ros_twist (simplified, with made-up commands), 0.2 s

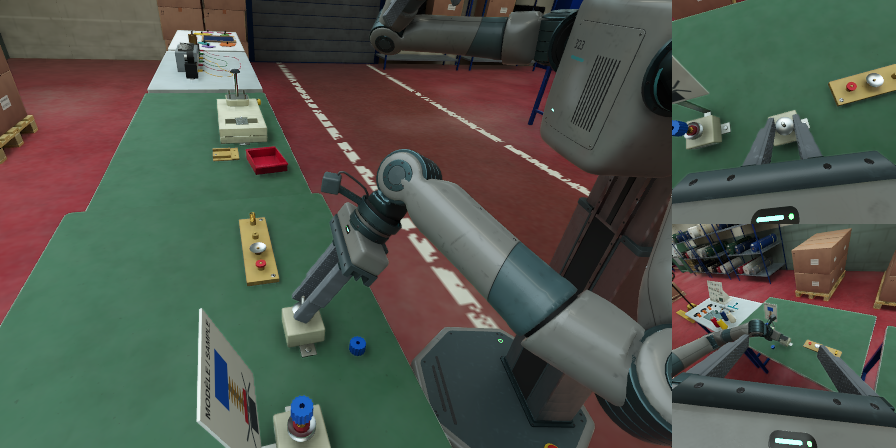R 467 -23 466, 47 71 -53, 66 -68 -33, 128. L 651 316 62, 54 8 -84, 14 -99 -1, 33. Camera 632 748 496, -5 -84 -54, -100 1 6

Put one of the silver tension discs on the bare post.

right_twist: {linear: {x: 0.000, y: 0.000, z: 0.000}, angular: {x: 0.00, y: 0.00, z: 0.00}}
right_gripper: {position: 0.128}
left_twist: {linear: {x: 0.000, y: -0.001, z: -0.019}, angular: {x: 0.00, y: 0.00, z: 0.00}}
left_gripper: {position: 0.027}
